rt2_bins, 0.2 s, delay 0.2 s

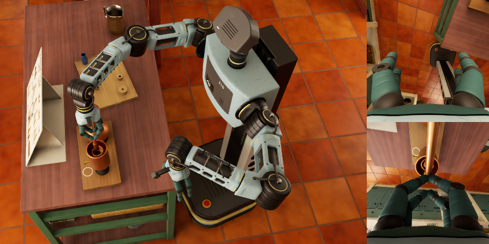R 605 -48 1067, 2 19 -98, -99 14 0, 0, tips 18 -5 131, 19 8 131, -19 5 131, -19 -7 131. L 404 261 1090, 0 0 -100, 0 -100 0, 112, tips 19 66 131, 19 -66 131, -19 -66 131, -19 66 131. Base. Camera 691 796 2445, -26 -46 -85, -90 43 4

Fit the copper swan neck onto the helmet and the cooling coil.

0 128 128 128 128 128 128 255 128 128 128 128 128 128 128 128 128 128 128 128 128 128 128 128 128 128 0 128 128 128 128 128 128 128 128 128 128 128 128 128 128 128
